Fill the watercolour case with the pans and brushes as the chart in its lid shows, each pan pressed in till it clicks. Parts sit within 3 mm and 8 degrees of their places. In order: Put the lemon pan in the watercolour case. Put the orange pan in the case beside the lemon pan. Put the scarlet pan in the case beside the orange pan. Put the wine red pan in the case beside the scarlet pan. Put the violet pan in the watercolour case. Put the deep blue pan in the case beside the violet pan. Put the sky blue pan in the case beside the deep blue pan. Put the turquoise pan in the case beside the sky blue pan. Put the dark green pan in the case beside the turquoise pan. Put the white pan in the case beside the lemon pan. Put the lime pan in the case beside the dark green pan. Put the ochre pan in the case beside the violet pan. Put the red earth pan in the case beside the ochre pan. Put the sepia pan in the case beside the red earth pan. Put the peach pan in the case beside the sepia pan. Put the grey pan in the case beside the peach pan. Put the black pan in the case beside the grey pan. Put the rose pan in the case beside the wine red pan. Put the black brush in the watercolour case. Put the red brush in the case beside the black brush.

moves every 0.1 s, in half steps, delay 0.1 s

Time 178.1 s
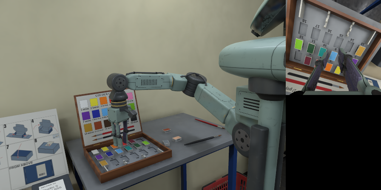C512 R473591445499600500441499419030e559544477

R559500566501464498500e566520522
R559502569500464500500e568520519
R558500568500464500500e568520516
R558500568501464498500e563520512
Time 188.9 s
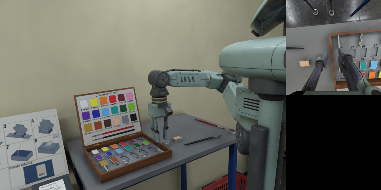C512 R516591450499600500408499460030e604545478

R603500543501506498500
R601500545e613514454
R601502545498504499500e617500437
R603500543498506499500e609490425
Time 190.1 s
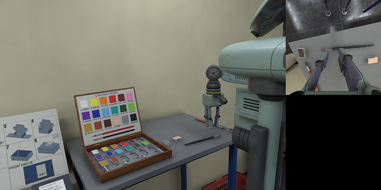C512 R582591478499600500404499472030e660550434

R601506545501506498500e525492437
R589510537501506498500e519508456
R573520531e515522473
R544522522
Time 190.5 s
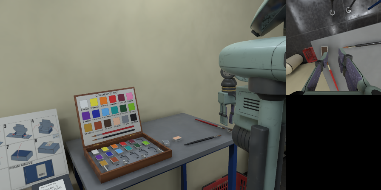C512 R602593487499600500403499476030e665551424

R519520511
R503516503
R498512499
R498506499
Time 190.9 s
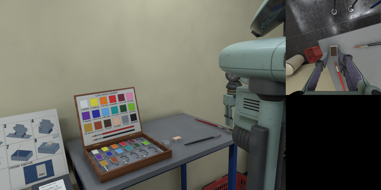C512 R606597489500600500403500476030e666554423

R500502500500502500500
hold
hold
hold
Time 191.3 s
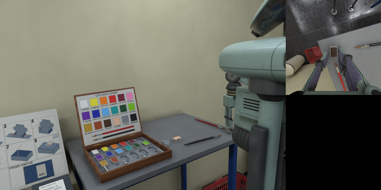C512 R606597489500600500403500477030e666554423

R498514499500496500506
R498528499500494500500
R498532499
R500526500500498500500
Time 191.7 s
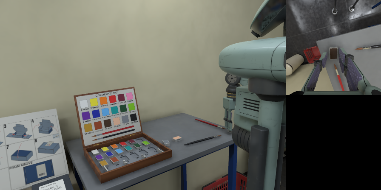C512 R606602488500600500403500474036e667557423

R500514500
hold
R500500500
hold
R500500500500500500478
hold
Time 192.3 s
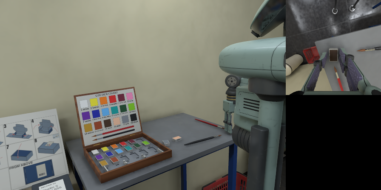C512 R606604488500600500404500474035e667558423

hold
hold
hold
hold
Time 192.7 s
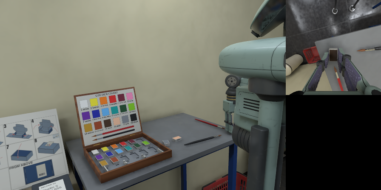C512 R606604488500600500404500474024e667558423

hold
hold
hold
R500490500
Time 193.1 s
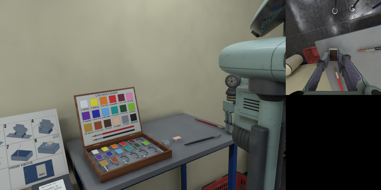C512 R606604488500600500404500474024e667558423

R498476499e496480499
R485452493e492466503
R468436486500498500500e487458510
R437446475500496500500
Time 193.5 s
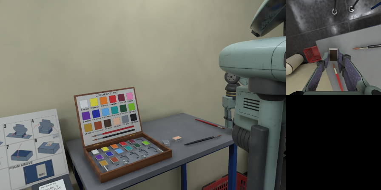C512 R602594487500600501404500473024e665552424

R411464466500494500500
R399484458498494499500e469462545
R394496454499494502500e463464550
R393500456499494502500e459466554
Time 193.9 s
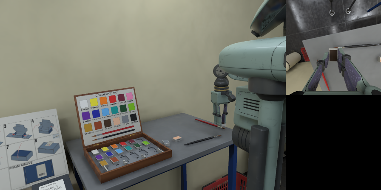C512 R579590477501600501405501469024e658543433

R395500457e452468559
R395500457499496502500e445486574
R393502456499494502500e437496583
R393502456499494502500e427494582
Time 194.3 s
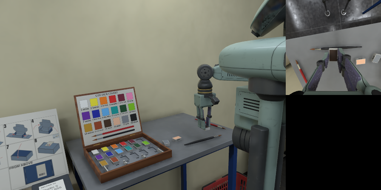C512 R559590469501600500406501466024e646539449

R396500456500494503500e419502583
R391500455500494503500e406502583
R393502456499494502500e393510582
R395500457500494500500e386506571
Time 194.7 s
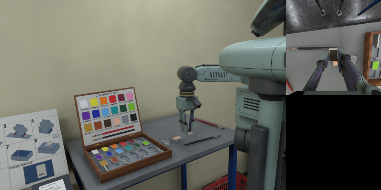C512 R534590458501600500408501461024e626539466

R395500457500494503500e380514563
R393500456500494503500e376506549
R393502456499494502500e376494534
R395500457500494500500e376506528
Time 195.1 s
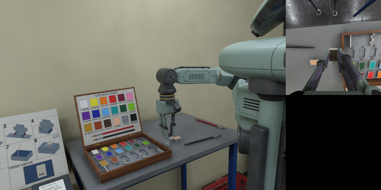C512 R514590450501600500409501458024e599539477

R396500458502494501500e375512520
R393500456500494503500e378502504
R393500456500494503500e386488489
R393502456500494503500
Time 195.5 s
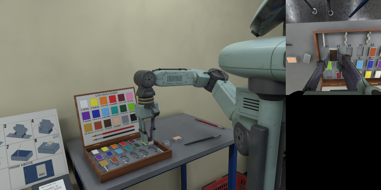C512 R489590439501600500412501453024e573539478

R399508461500494503500
R415520467
R439528476500498500500
R468528488e470508492
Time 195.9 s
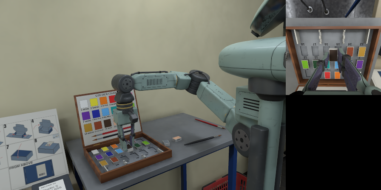C512 R474593433501600500413501451024e553541474

R490524499500498503500e494504500
R500516503
R502510501
hold
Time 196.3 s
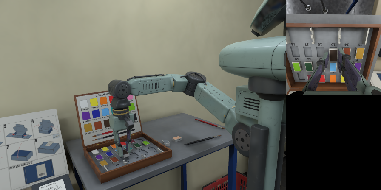C512 R472597433500600500413500450024e553542474

hold
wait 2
R499508502
R500516503
R500518503
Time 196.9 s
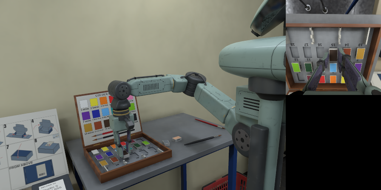C512 R472598433500600500413500450024e553543475

R499516502
R500516500
R500520500
R499524502
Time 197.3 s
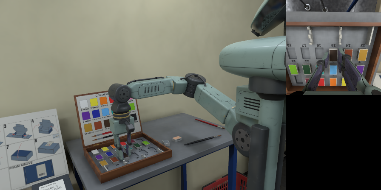C512 R472601433499600500413500450024e553544475

R500534500
R499536502
R499532502
R499516502
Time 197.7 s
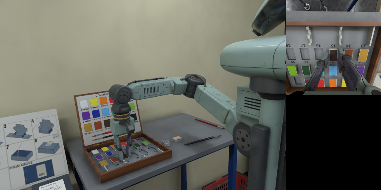C512 R472601433499600500413499450024e552544475

R499500502e501492496
R500496500
hold
hold
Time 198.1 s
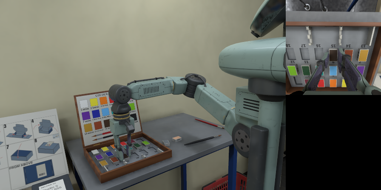C512 R472601433499600500413500450024e553543475

R499496502500502497510
R499496502500502497506
R500498500500500500500
hold
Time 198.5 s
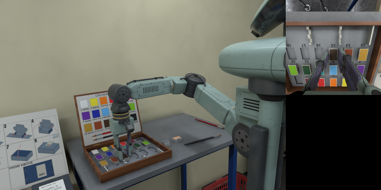C512 R472601433500600500413500451030e553543475

R500498500
R500486500
R503472503500498500500
R515460510500490500500
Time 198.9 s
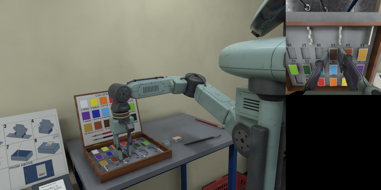C512 R472598433500600500413500450030e553542474

R528456519500482500500
R542468528500474500500
R551486536501468498500e553508519
R554498538500464497500e555512518
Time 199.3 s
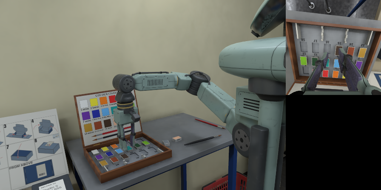C512 R481591439499600500423500436030e562542477

R556500540500462497500e558516518
R553502537500464500500e557522517
R553500537500464500500e558522515
R554500538500464500500
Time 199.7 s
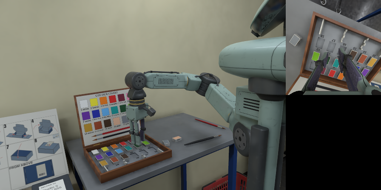C512 R491591446499600500441500419030e575546481

R555500537500466497500
R557502538500464497500e560514504
R554500538501464498500e568492495
R554500538500464500500e566496493
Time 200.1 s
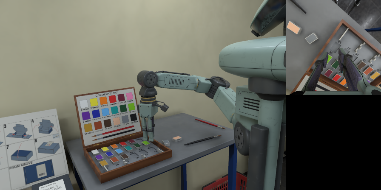C512 R503591454500600500465500406030e589549482

R553500537500464500500e559510495
R554500538500464500500e564500489
R557500538501464498500e565494485
R555500537501464498500e561496484
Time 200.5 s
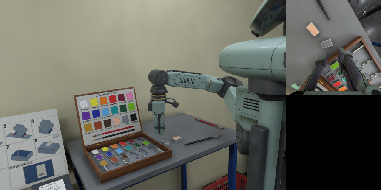C512 R514591462499600500491500400030e603549480

R553500537498464499500e561496481
R554502538498464499500e559500480
R553504537501466498500e555500479
R546514532501470498500e551496478
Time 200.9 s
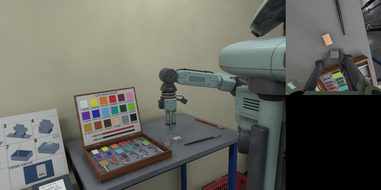C512 R526591470500600500517500401030e616549475

R536524526500476500500e540506484
R521524515500486500500e524514494
R508520506e508510499
R500512500
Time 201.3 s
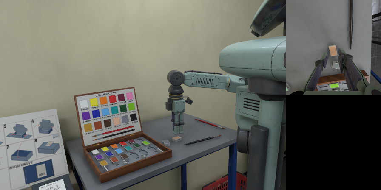C512 R532596475500600500531500405030e621551473

R500508500
R500504500
hold
hold
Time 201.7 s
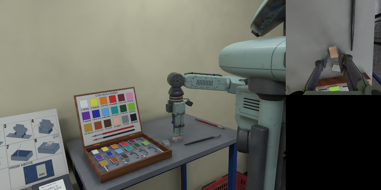C512 R533597475500600500531500405030e622551474

R500514500500498500512
R500526500
R500530500
R500526500
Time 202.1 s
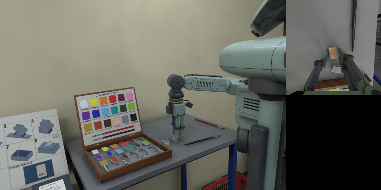C512 R533601475500600500532500405041e622554474

R500516500
hold
hold
hold
R500500500500500500472
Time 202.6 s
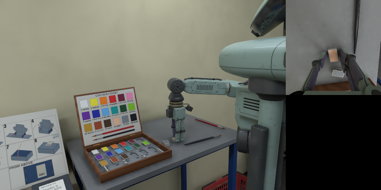C512 R532604475500600500532500405042e622555474

hold
hold
hold
hold
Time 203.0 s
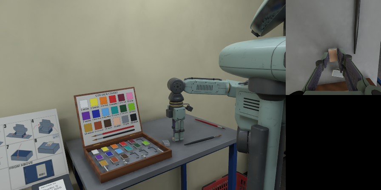C512 R532604475500600500532500405025e622555474

hold
hold
hold
hold
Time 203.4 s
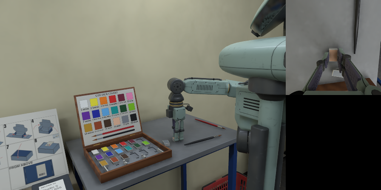C512 R532604475500600500532500405024e622555474

hold
R500494500
R500484500
R497464497500502500500
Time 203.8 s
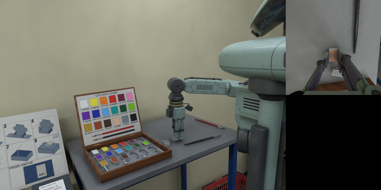C512 R533602475500600500532500405024e622554474

R491440492500508500500e488462495
R479436485500518500500e477450496
R464454474500528500500e463452500
R454476468500534500500e456460505
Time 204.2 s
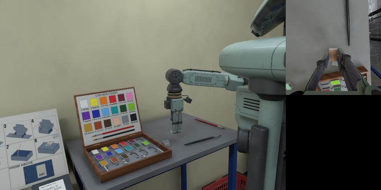C512 R527590471500600500517500401024e617546474

R450490466500538500500e454464505
R453498465500538500500e455468504
R453502465500538500500e454476505
R452500467499536502500e449498514
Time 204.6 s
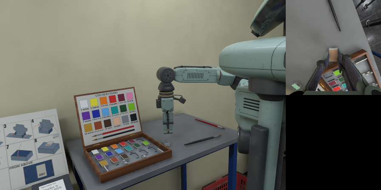C512 R518590464501600500492500400024e607539475

R452500467499536502500e447502515
R452500467500536500500e449502514
R453500465502538501500e444508513
R453500465502538501500e445502509
